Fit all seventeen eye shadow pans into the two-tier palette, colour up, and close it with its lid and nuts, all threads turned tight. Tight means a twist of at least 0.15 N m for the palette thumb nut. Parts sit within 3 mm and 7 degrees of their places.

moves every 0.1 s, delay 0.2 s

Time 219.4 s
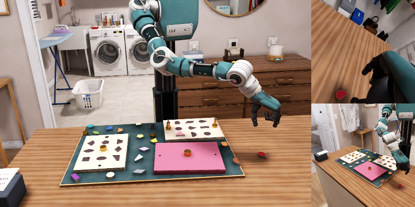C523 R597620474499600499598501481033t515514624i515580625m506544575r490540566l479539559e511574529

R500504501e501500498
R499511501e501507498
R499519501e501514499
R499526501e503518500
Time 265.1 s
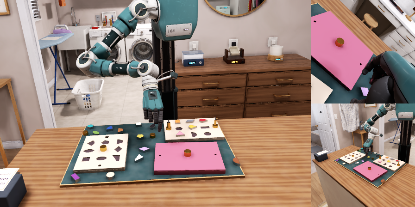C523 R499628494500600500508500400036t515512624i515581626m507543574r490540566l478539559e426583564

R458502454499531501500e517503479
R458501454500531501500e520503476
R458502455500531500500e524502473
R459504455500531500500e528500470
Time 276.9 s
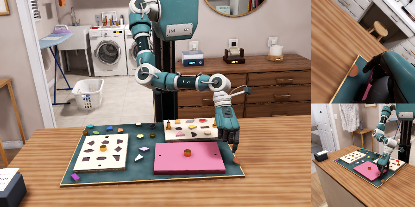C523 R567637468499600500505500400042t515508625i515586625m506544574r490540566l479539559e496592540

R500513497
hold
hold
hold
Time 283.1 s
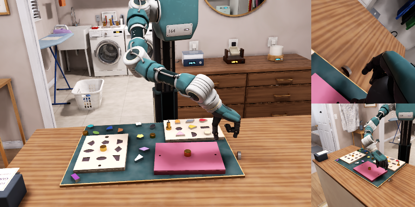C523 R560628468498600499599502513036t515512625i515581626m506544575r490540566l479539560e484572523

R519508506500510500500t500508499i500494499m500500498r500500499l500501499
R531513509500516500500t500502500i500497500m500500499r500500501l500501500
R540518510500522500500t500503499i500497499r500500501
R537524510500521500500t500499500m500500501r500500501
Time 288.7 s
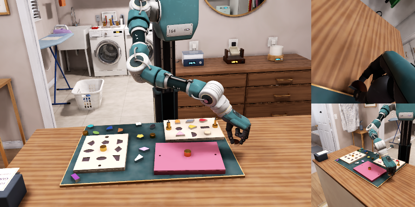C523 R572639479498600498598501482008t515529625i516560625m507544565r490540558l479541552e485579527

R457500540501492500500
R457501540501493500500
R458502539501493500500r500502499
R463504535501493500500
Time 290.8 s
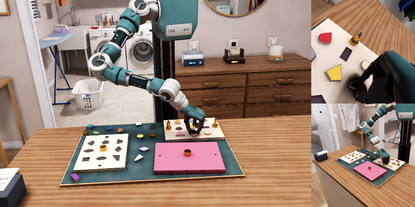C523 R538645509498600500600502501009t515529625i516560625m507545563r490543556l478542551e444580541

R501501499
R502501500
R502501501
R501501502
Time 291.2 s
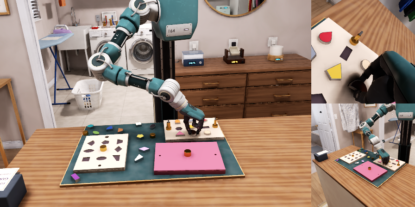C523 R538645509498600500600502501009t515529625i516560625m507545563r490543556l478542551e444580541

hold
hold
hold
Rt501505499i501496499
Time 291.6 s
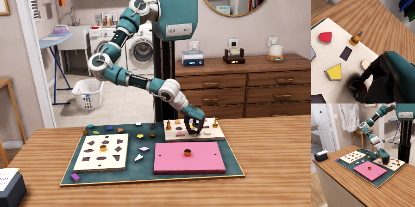C523 R538645509498600500600502501009t515529625i516560625m507545563r490543556l478542551e444580541

Rt500501500i500499500
Rt500499500i500501500
Rt500498500i500502500
Rt500498500i500502500
Rt500497500i499503500
Rt500493500i499511500m500498503r500499504l500498502
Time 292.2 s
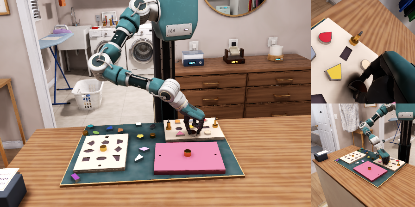C523 R538645509498600500600502501011t515527625i516561626m507545563r490543556l478542551e444580541

Rt500488499i499519499m500499503l500499503
Rt500488500i500523499m500499507r500498507l501498505
Rt500493500i500518499m500500506l500499503
Rt500497500i500504500m500500506r500500503
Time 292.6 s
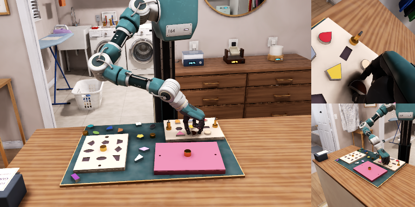C523 R538645509498600500600502501022t515520625i515571625m507544565r490542559l478541553e444580541

Ri500500501m499500505r500500502l500500502
Ri500499501r500500502
Ri500499501m500500502
R500493501i500499500r500500502l500500502
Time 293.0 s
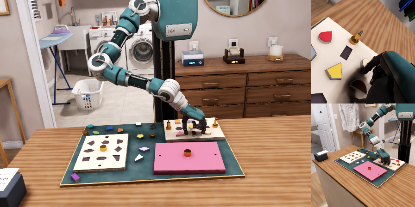C523 R538645509498600500600502501035t515513624i515582625m506544572r490541563l478540556e444580541

R498481502r500499501
R487473504
R470473509499498500500l501499501
R454480514500497500500
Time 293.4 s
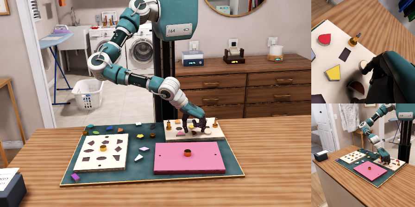C523 R538642509498600500600502501034t515513624i515581625m506544574r490541566l478540559e443579541

R446490518500496500500
R443498519500496500500
R443501518500496500500
R444501518500496500500
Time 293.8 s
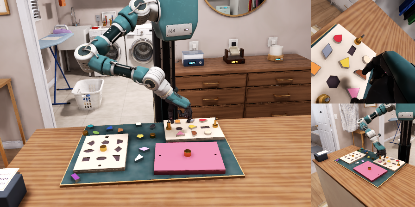C523 R520633514498600500600502504034t515513624i515581625m506544574r490540566l479539560e427569547

R444501517500496500500
R443502518501496500500
R443502518501496500500
R443501517500496500500
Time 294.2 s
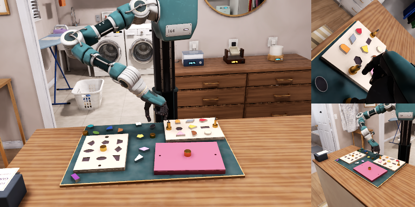C523 R496633521499600499600501509034t515513624i515581625m506544574r490540566l479539560e412555559

R443501517500496501500
R443501517500496501500
R444502517500496500500
R444502517500496500500
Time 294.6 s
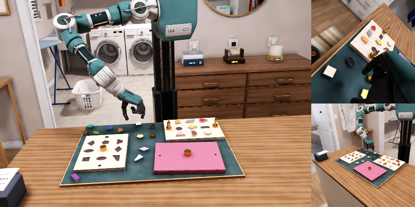C523 R471633528499600500599501514034t515513624i515581625m506544574r490540566l479539560e404539569

R443502517500496500500
R443502517500496500500
R444503517500496500500
R450508515500496500500
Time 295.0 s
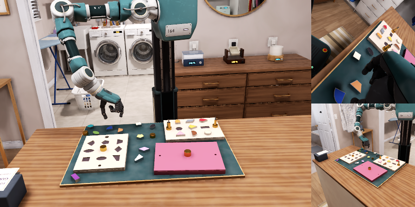C523 R447633534499600500598501520034t515513624i515581625m506544574r490540566l479539560e402525573

R459517512
R473523508
R488524504501499501500
R498518501
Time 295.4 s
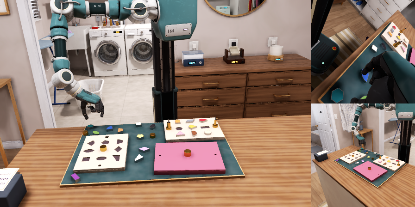C523 R425636540500600500597500524034t515513624i515581625m506544574r490540566l479539560e402522575

R501509500
hold
hold
hold
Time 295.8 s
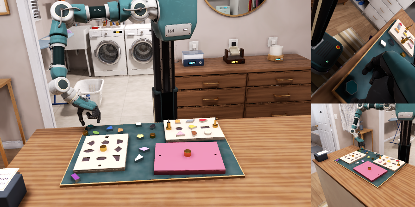C523 R422643541500600501597500525034t515513624i515581625m506544574r490540566l479539560e402528573

hold
R502500499
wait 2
R501501499
hold
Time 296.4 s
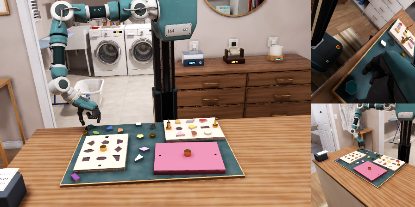C523 R422643541499600501597501525034t515513624i515581625m506544574r490540566l479539560e402528573

hold
R499496502
R496493504
R496498505500501500500
R499506503
R500507501
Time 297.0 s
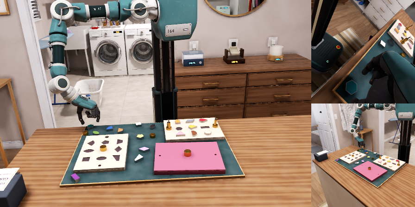C523 R421642541499600501597501525034t515513624i515581625m506544574r490540566l479539560e402526574

hold
R501501500
hold
R501501500t500503500i500497500
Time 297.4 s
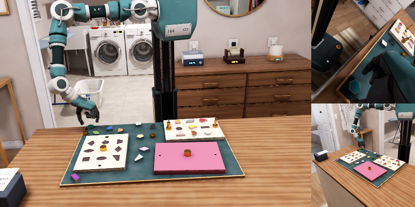C523 R420643543499600501597500524034t515513624i515581625m506544574r490540566l479539560e402527573

R501505500t500505500i500495500
R501510500i500495500
R502512500t500504500i500495500
R501511500t500504500i500495500
R501508500t500504500i500495500
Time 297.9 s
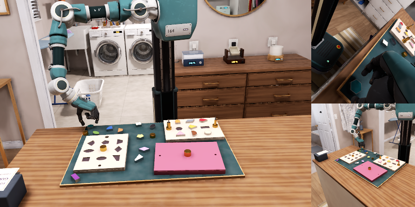C523 R420644543499600501597500524028t515517624i515576625m506544574r490540566l479539560e402529573

R501505499t500504500i500495500
Rt500504500i500495500
Rt500504500i500495500
R501501500t500505500i500495500
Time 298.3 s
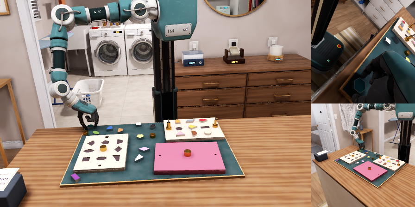C523 R420648543499600501597500524022t515521624i515571625m507544574r490540566l479539560e403531572

Rt500505500i500495500
Rt500502500i500497500
Rt500504499i500495499m500500499l500500499
Rt500508498i501491497m500500497r500500497l500500498
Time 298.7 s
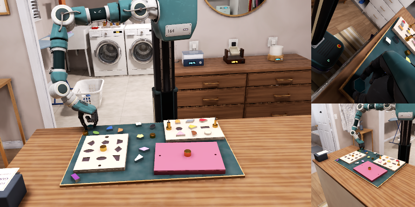C523 R420648543499600501597500524015t515525625i515566626m507544574r490540566l479539560e403532572

Rt501509498l501500497
Rt501510498i502490498m500500497r500500497
Rm500500497r500500497l501501497
Ri501491498m500500497r500500497
Rm500500497r500500497l500500498
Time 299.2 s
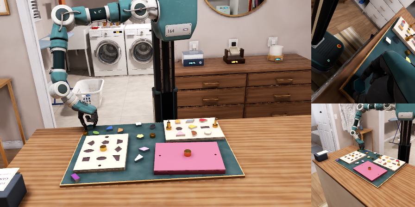C523 R420648543499600501597500524014t515526624i515564625m507544571r490540563l479539557e403532572

R501500500m500500497r500500497l500500498
R501497500
R501485499m500500497r500501498l500501498
R504472499500499501500
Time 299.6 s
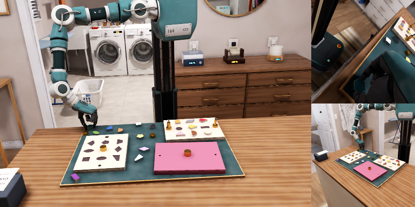C523 R420648543499600501597500524014t515526625i515564626m507544568r490540560l479539554e403532572

R516462496500498501500m500500497r500501498l500501498
R531461494500496500500
R546472490500495500500
R556486488501494500500m500501499r499502499l500501499
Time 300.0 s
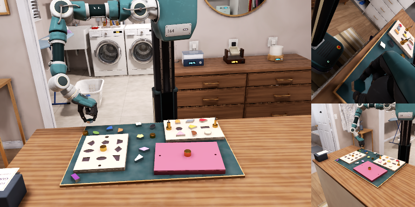C523 R422638542499600500597501525014t515526625i515564626m507544565r491540558l479540552e402523575

R561496487501493500500
R561499487500493499500
R562500487500494499500
R562500487500494500500
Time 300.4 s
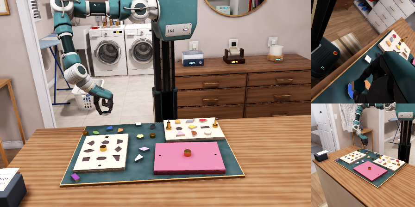C523 R444630538498600501594501534014t515526625i515564626m507545563r490542556l478542551e403522574

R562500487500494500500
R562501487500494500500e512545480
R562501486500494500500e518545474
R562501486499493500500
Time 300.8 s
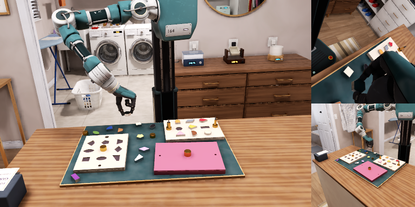C523 R470629533499600501590501543014t515526625i515564626m507545563r490542556l478542551e404539569

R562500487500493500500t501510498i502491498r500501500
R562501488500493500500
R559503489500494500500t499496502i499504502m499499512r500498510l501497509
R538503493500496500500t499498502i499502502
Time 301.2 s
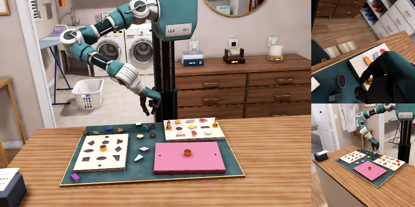C523 R492630529499600500586501551002t516534623i516557624m507545563r490542556l478542551e415559557

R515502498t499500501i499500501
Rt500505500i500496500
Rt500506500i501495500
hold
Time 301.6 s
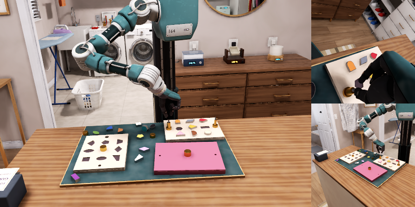C523 R512630525498600500582502557002t515533624i516558625m506544574r490540565l479539559e427569548

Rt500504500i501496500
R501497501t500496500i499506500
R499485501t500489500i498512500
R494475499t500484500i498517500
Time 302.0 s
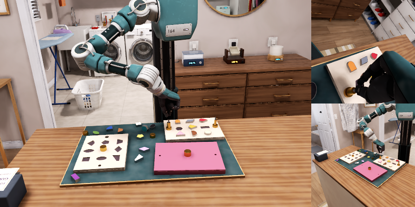C523 R511630525498600500582501557000t515539624i517553626m506544574r490540566l479539560e426569548

R483474497t500482500i499519500
R474481496t500482500i500519500
R476493497
R484503498
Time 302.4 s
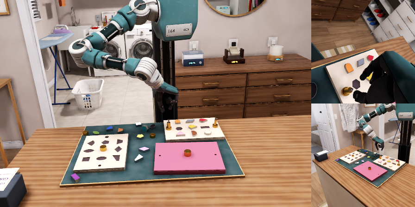C523 R508622524498600500582501557017t515525625i515569626m506544575r490540566l479539560e423565549

R493505499
hold
hold
hold
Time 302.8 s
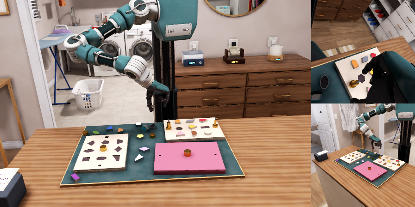C523 R500621523498600500582501557036t515512625i515582626m506544575r490540566l479539560e419561552

hold
hold
R501501502
hold
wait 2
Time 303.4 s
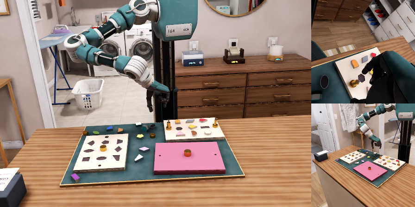C523 R501621523498600500582501557036t515512625i515582626m506544575r490540566l479539560e419561552

R493506506500492500500
R484513512500483500500
R475520517500474500500
R472526520500469500500
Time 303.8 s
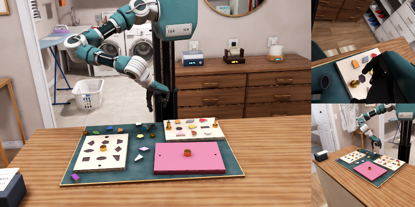C523 R500621524498600500580501560036t515512625i515582626m506544575r490540566l479539560e419561552

R476531518500472500500
R484533513501481500500
R493528506500490501500
R498522503500496501500
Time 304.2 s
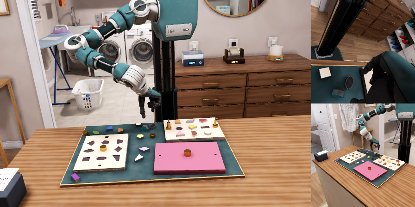C523 R488631531499600500551501586036t515512625i515582626m506544575r490540566l479539560e418562553

R501518501
R501516501
R502513502
R502510503
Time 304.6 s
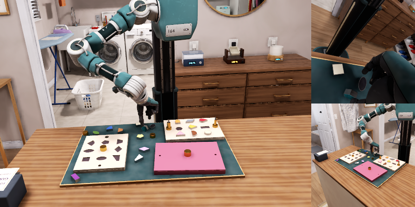C523 R486641532498600500543500590036t515512625i515582626m506544575r490540566l479539560e421567553

R502506504
R503502505
R504500506
R503499506
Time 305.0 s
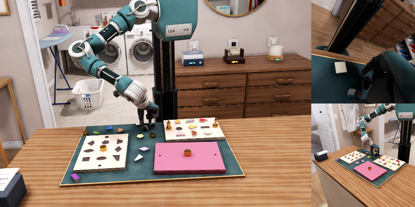C523 R487645533498600500543500590036t515512625i515582626m506544575r490540566l479539560e422568554

R503499505
R503499505
R503499505
R503499504
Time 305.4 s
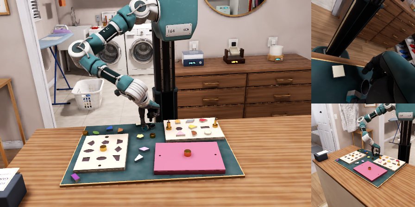C523 R488645535498600500543501590036t515512625i515582626m506544575r490540566l479539560e421568554

R502498502
R500496498
R497497493
R495499489
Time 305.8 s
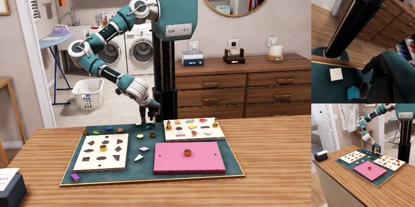C523 R488644537498600500543500590036t515512625i515582626m506544575r490540566l479539560e421568554

R497501492
hold
hold
hold
